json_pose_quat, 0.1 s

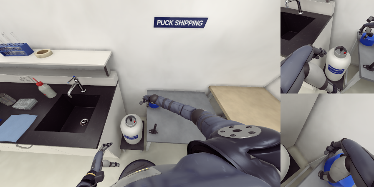R 589 -268 551, 1 0 -100, 100 -2 1, 46, tips 15 16 125, 24 77 125, 6 77 125, -10 40 66, -21 39 60. L 262 81 671, 11 -63 -77, -98 -18 0, 96, tips 15 12 123, 21 -106 124, 4 -106 125, -13 -107 122, -28 -104 102. Base. Head -21 49. Camera 123 -28 1297, 61 -24 -75, -36 -93 0
{"right": {"position": [0.589, -0.268, 0.551], "rotation": [0.002, 0.713, 0.702, 0.004], "gripper": 0.046, "thumb": [0.015, 0.016, 0.125], "index": [0.024, 0.077, 0.125], "middle": [0.006, 0.077, 0.125], "ring": [-0.010, 0.040, 0.066], "little": [-0.021, 0.039, 0.060]}, "left": {"position": [0.262, 0.081, 0.671], "rotation": [0.218, 0.722, -0.602, 0.261], "gripper": 0.096, "thumb": [0.015, 0.012, 0.123], "index": [0.021, -0.106, 0.124], "middle": [0.004, -0.106, 0.125], "ring": [-0.013, -0.107, 0.122], "little": [-0.028, -0.104, 0.102]}, "base": [0.000, 0.000, 0.000], "head": [-0.368, 0.853]}

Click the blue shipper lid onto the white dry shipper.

{"right": {"position": [0.606, -0.316, 0.566], "rotation": [0.002, 0.731, 0.683, 0.004], "index": [0.023, 0.078, 0.125]}, "left": {"position": [0.262, 0.080, 0.672]}}
